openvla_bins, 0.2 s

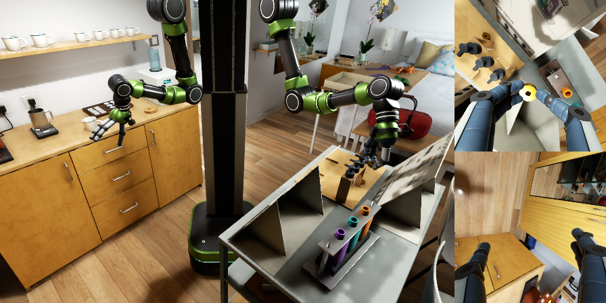R -496 -46 1110, -44 90 2, -29 -12 -95, 126, tips 0 -75 146, 12 74 147, -12 74 147. L 479 37 871, 1 83 56, -2 56 -83, 17, tips 0 16 144, 12 -18 146, -12 -17 146. Base. Camera 744, 0 -85 -53

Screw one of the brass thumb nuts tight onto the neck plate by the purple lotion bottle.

128 128 128 128 128 128 255 128 128 128 128 128 128 128 128 128 107 150 101 130 133 131 3 128 128 128 128 128 128 128 128 128 128 128 128
